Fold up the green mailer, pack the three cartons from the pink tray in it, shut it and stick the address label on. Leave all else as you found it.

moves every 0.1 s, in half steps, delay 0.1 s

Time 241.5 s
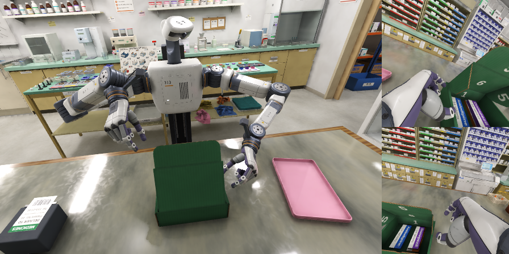C532 R458575356544588480487484402030t515515624i515578625m506543574r490540566l479539560e371575419 L528617354417542463465512593036t515488624i515418625m507456574r490460566l479461559e608587460

hold
R509496479503498503500t500499500i500501500
R517492453506494506500
R532486423507490510500e561472462 Le500500500
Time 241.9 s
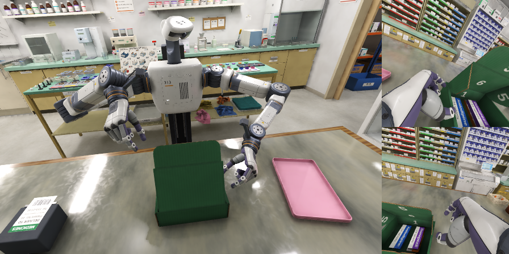C532 R459575354543588481488485402031t515515624i515578625m506543574r490540566l479539560e375574417 L528617355417542463465512593036t515488624i515418625m507456574r490460566l479461559e608587460

R543484406510488513500t501498500i500502500e580464454 Le500502500
R562484412512488514500 L494500497
R578488433510488515500t500498500 L487500499
R598496461509488514500 L477502498
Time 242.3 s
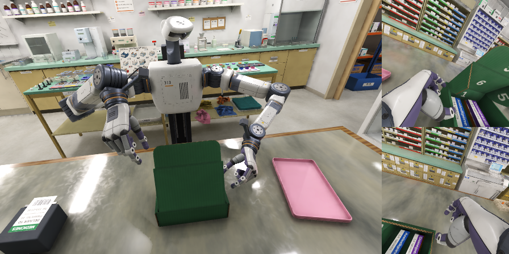C532 R468572337537593491497492400033t515513624i515580625m506543574r490540566l479539560e393567408 L527617354417542463465512593036t515488624i515418625m507456574r490460566l479461559e608588459

R610500483509486514500i500501500 L473504496500502500500
R613504497509488511500 L474506495
R606508502507490510500t500499500 L482510496
R595510505504494507500e589478497 L490516499e493508493
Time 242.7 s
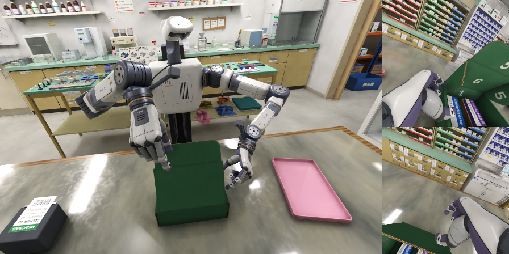C532 R489572334529596501506499400034t515513624i515581625m506543574r490540566l479539560e415562403 L523618354417542464466512593036t515488624i515418625m507456574r490460566l479461559e606590456

R588510507503496506500i500501500 L494520500
R582510507503496506500 L496520502
R575514511503496506500 L496522502
R549520527 L496522499t496501500
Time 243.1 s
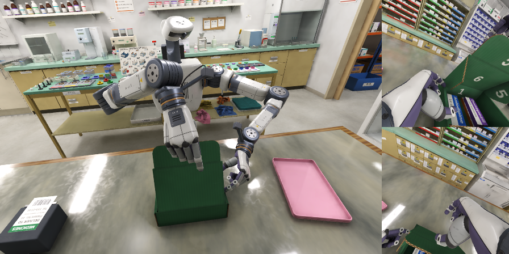C532 R506574336525597505510502400035t515512625i515582625m506543574r490540566l479539560e431559403 L522620354417542464465512593036t519487625i515417625m507456574r490460566l479461559e605592456

R521526545 Lt494502500
R496534557 Lt492502500
R491538561499498499500e449526493 Lt491502499i498502500
R493540560493498499500 Lt490502499
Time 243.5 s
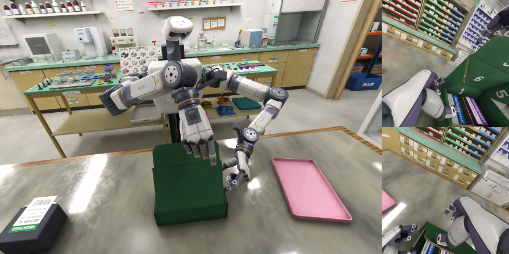C532 R510579345524597504510502401032t516515624i515582625m506543574r490540566l479539560e425563403 L522621354417541463465513593036t520488625i516417625m507456574r490460566l479461559e605592456

R496544560487498499500t499494500 Lt490502499
R496548557487500499500t499490500 Lt489503499i497502500
R495550551487500499500t499487501
R497554538t498487501 Lt488503499
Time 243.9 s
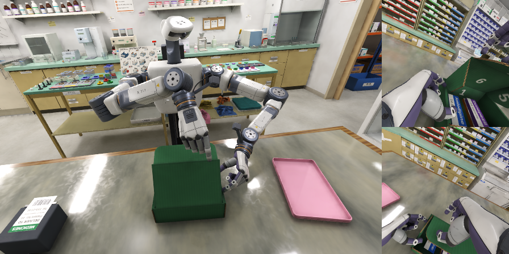C532 R509586356525597496510494401030t516517624i515582625m506543574r490540566l479539560e416568402 L521621354416541464466512593036t519488624i516417625m507456574r490460566l479461559e605592456

R499560527t498490500 Lt488503499i498502500
R499562510500500500500t498496500 Lt487503499
R500560500t499503500i500499500e487528502
R500552492491500497500t499507500e487520502 Lt486503499
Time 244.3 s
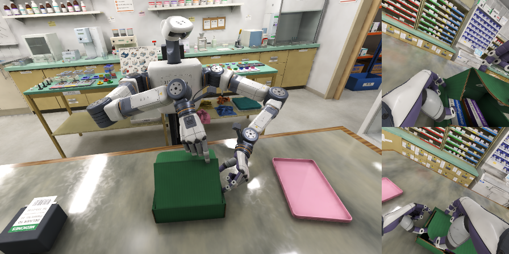C532 R508596361525597494510491401044t516503624i515582625m506543574r490540566l479539560e414575402 L521620354416541464466512593036t518488624i515417626m507456574r490460566l479461559e605592456

R500540489483500498500t499512500e480522503
R500530492472498495500t500510501i501492500m500500499r500500499l500500499e483526503 Lt486503499
R500524497464500494500m500500498r500500498l500500498e479526505 Lt485503499i499503500
R499520499462500494500
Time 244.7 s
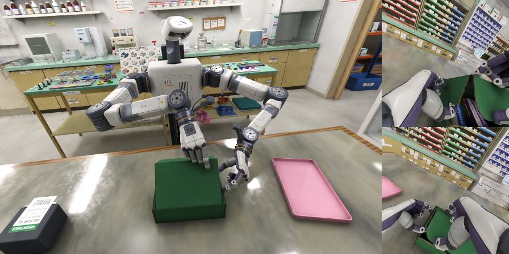C532 R508602361528594480511477403044t516503624i515581625m506543573r490540565l479539559e410579403 L521620354416541464466512593036t517488624i514417626m507456574r490460566l479461559e605592456

R500516500460498492500i500494500m500500498r500500498
R500514500463498492500 Lt485503499
R500512500463498492500 Lt485503498
R500508497464496491500 Li500502499
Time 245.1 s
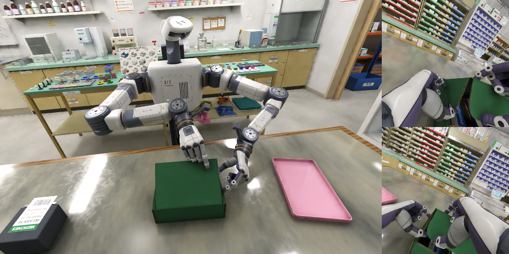C532 R508604361532584457509452413039t516507625i515579625m506543571r490540563l479539558e407585404 L521620354416541464465512593037t516489625i514418626m507456574r490460566l479461559e605592456

R500508497467496491500t499507499i500494499l500501499 L503522500500500497500t491502499i501503500
R500506494479498493500t500508499i501493499m500500499e490516504 Lt497493499i501509499m500500499r500500499l500500499e496522504
R503504494489500497500t500509499i501491499r500500499 Lt498488499i501513499m500500497r500500497l500500497e495538511
Rt500512499i501490499l501500499 Lt497491499i500509499l501500497e492552514
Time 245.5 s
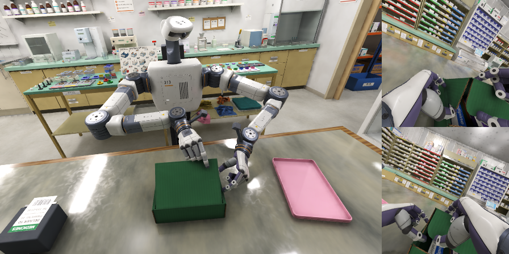C532 R508604361537574444508437422036t515509624i515577625m506543571r490541563l478540557e405589405 L521620354417542464466512593035t518488625i515419625m507456574r490460566l479461559e605592456

Rt500514500i500489499m500500499r500500498 L501518499t496496500i499505500m500500497r500500497e490554516
R501502496t501515499i501487498m500501498 Lt496499500i500503500m500500497r500500497l501499498e489552514
Rt501517499i501486498r500501498l500500499 Lt495500500i499502500m500500497e486548512
Rt501518498i502485497 Lt495501500i499501500r500499498l500499499e485550513
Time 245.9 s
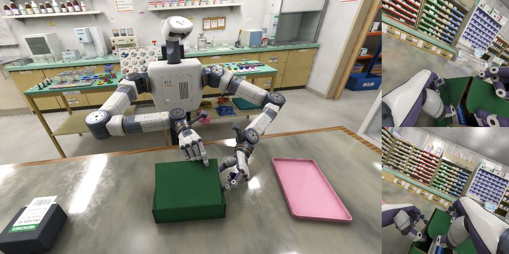C532 R508604360537573443508436424036t515509625i515576625m506544569r490541562l479540556e405588405 L521621354417542463465513593032t520485625i516420626m507456569r490460561l479461556e603602459

Rt501520498i502484497m500500499 L500516497i499500500m499500500r500499500e481554515
Rt501521498i502483497l500500499 Lt495501500m500500502r500500501l500500501e476558513
Rt501522497i502482496m500500499r500500499 Li499499500m500500503r500500502l500500502e473560513
Rt501523497i502481496m500500499l500501499 L500516497504502496500t495502500r500500502e479544508
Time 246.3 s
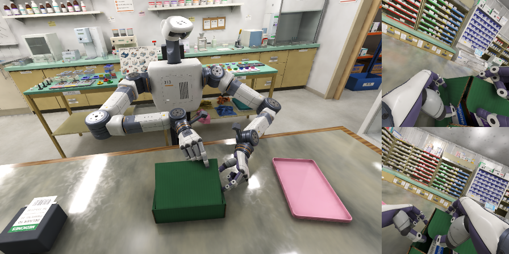C532 R508604360537573443508436424035t515509625i515575625m506544568r490542561l478540555e405588405 L521621354417542463465513593032t521486625i516420626m506456569r490459561l479460555e599613462

R500504497497498497500t501524497i502480496r500500498 L501512496508508489500m500500502r500500502l500500502e496498493
R500504497494498497500t502525496i503479495m500500499l500501499 L504510496515514481500e512454476
Rt502527496i503478495m500500499 L507508496521518473500m500500501r500500501
Rt502528495i503477494r500500498 L507508496523520470500m500500501r500500501
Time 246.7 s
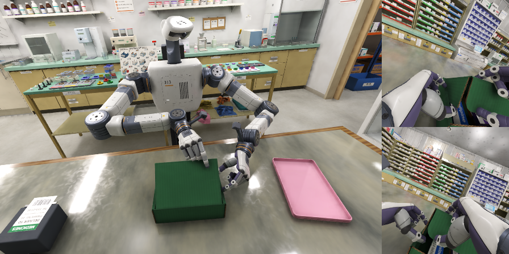C532 R508604360538571441508434426035t515509625i515575625m506544567r490542560l478541554e404589406 L522620354419550470472510595034t520487625i517420625m506456572r490459564l478460558e600607459

R501504499 L507508496525522468500
Rt502530495i503475494m500500499l501500499 L507508496523522470500t495499500i498502500l500501501
R501506499499500499500t502531494i503474493r500500498 L507508496523522470500m500500501
R500512500493498496500t502532494i503473492m500500498 L507510498521520473500
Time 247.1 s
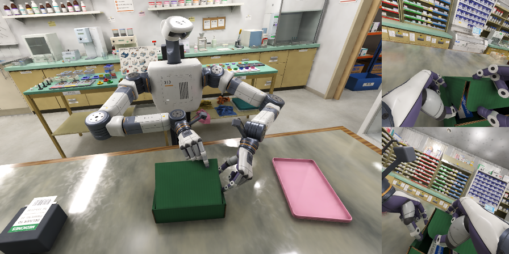C532 R508604360537571440508433426035t515509625i516575625m506544566r490542559l479541553e405589406 L523619354428568488486502599035t520488625i517420625m506456572r490459564l478461558e600597451

R499522507483496492500t502534493i503472492r500500498l500500499 L507514498515514481500t495500500i498499500
R497534514483494489500i503471491r500500498 L506516500510508490500
R497540514496494493500t502536492i504470490m500501499 L506514500
R496536510515496495500e489510506 L504510501i498498500m500500501r500500502l501500501
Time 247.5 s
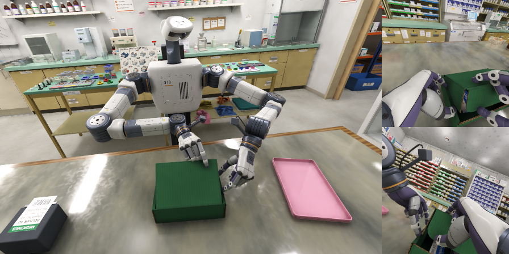C532 R508607362541563434508426433035t514509625i514574625m506544564r490543558l478541552e403595407 L524619354435576498494497600035t516488625i518419626m506456573r490459564l478461559e598595448

R497528500531496496500t503539491i505468489r500500498l500501499e489490500 L507504501
R498520496541494495500 L506494500504500498500i497499500
R498516493547494498500 L504486498i497500500
R497512494548496499500 L506482497i499500500
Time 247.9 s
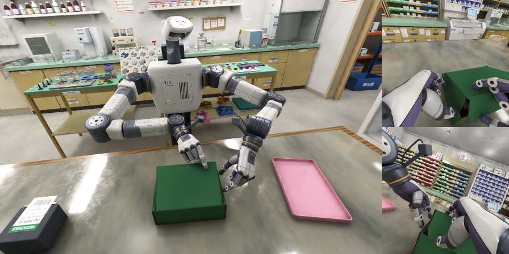C532 R508611364544573448508439421040t513506625i513578625m506545564r490543557l478542551e401592407 L525618354436576500494495600036t515488625i515417626m506456574r490459566l479461560e599594448

R497514494547498503500 L510484498i500501500
R498518493548500505500e501468493 L513486498
R501518493550500509500 L513488498
R500518494550500512500 L514488500
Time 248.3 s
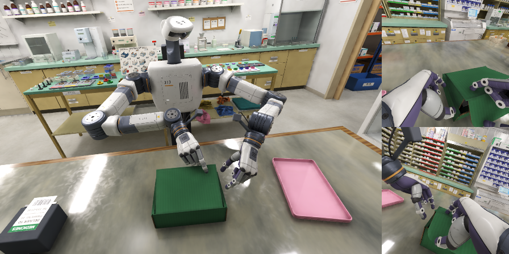C532 R508612365544584469510462408045t513505624i513585625m506545564r490543557l478542551e401586406 L526615354436577500494495600036t515488625i515418626m506456574r490459566l479461560e599592448

R500518494550502512500 L516490498
R498518493550502509500 L516492498
R501514493548500507500t503527491i504476491m500500499r500501499 L516492498
R498506496545500505500t501513496i501491498 L517490502
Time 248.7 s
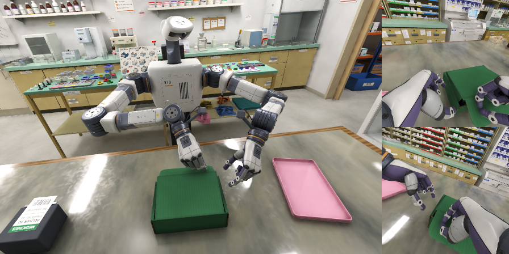C532 R508615365539592496511492401000t516539619i518549617m507545563r490543556l478542551e405583404 L529613354436577500494495600036t515488625i515418626m506456574r490459566l479461560e600591449

R500508497544500503500t501504499i500501502m500499503r500499502l500499501 L518488504
R500512494542502502500t500491503i498516506m500498507r500498506l500499504e521492495 L518492501
R500516492542502502500t499485504i497522506m500499508r500497509l501498505 L517492500
R500514494540500502500t499485504i497523506 L517494500
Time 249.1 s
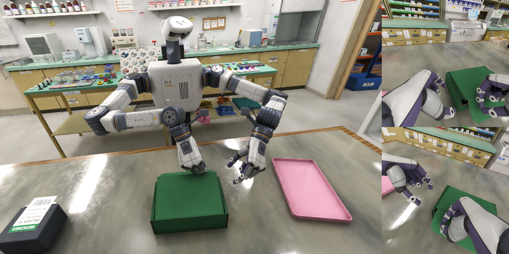C532 R508616365537590523510521403000t516535621i518554622m507543568r490541560l478541553e409581404 L533611355436576500494495600036t515488625i515418626m506456574r490459566l479461560e602591451

R498510496531500502500i497519503r500499505l500500502 L513494501
R500508497523500502500i498513501m500500502r500500502l500500502 L510496501
Rm500500502
Rm500500502l500500502
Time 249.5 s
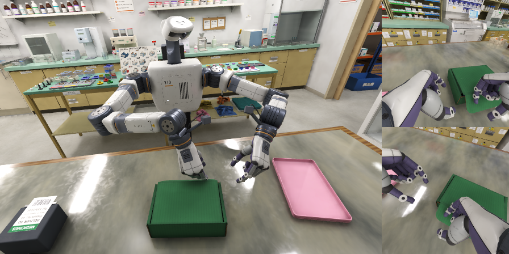C532 R508618365536584540510540409022t515523625i515576626m507544572r490540566l478540557e413582403 L535609355436577500494495600036t515488625i515418626m506456574r490459566l479461560e602590452

Ri499502500m500500502
Ri499500500
R500500500i500499500l501499501
R500484500i500498500
R500460500i500497499
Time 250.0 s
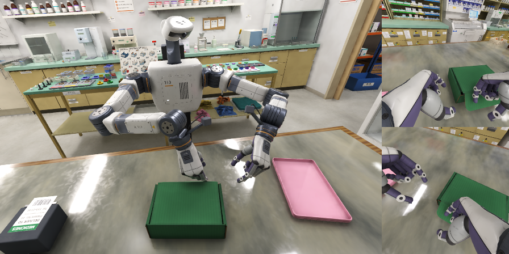C532 R508618365536584541510540409022t515522625i514576626m507543574r490540566l478540559e413582403 L535609355436577500494495600036t515488625i515418626m506456574r490459566l479461560e602590452

R500438500i500496499
R500432500
R500450500i501498500
hold
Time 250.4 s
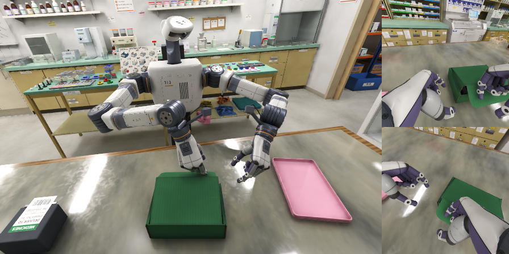C532 R508606365536584541510540409021t515522625i514573625m507543574r490540566l479539559e414576402 L535609355436577500494495600036t515488625i515418626m506456574r490459566l479461560e602590452

R500496500
Ri500499500
hold
R501500499 L500502494499502499500
R500496497496500502500 L498506484496508496500
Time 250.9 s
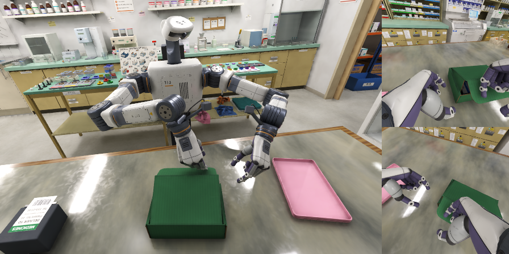C532 R508605365536584541510540409020t515522625i515571625m507543574r490540566l479539559e414576402 L535609355436577500494495600036t515488625i515418626m506456574r490459566l479461560e602590451

R501494496490502502500t500499500i500501500 L496510469491514492500
R501488493484502502500 L495514453486522486500
R503486491482502502500t500498500i500502500 L492516442483528483500
R501484490480502503500e499480499 L493518438481532482500
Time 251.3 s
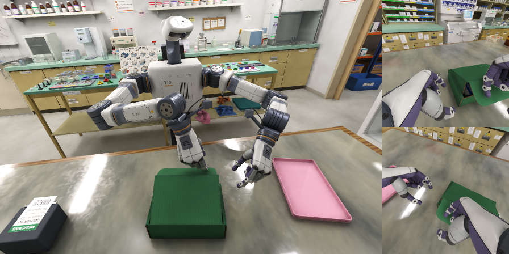C532 R508604364536586536509535407021t515522625i515572625m507543574r490540566l479539559e414575402 L535611350440580502503500600036t515488625i515418626m506456574r490459566l479461560e599591447

R503486491482504505500t500498500i500502500e497480500 L493518438478532482500
R503486491482504502500e497482500 L493520438478532482500
R504484493482504502500t500498500i500502500 L492520439478530482500
R503486491480502503500 L493520438480530481500
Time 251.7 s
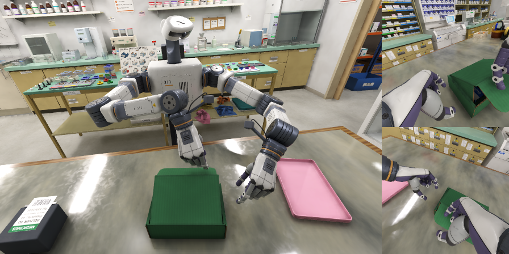C532 R509601362535591522506521402024t515520625i515574625m507544574r490540566l479539559e413570402 L533616336451587502528513595036t515488625i515418626m506456574r490459566l479461560e585592434

R503486491480504503500t501497500i500502500 L492518439481528482500
R503490491477504503500 L490518446483526483500
R503494491473504505500t500497500i500503500 L488518458487520488500
R504500490468504505500 L485514469491512492500
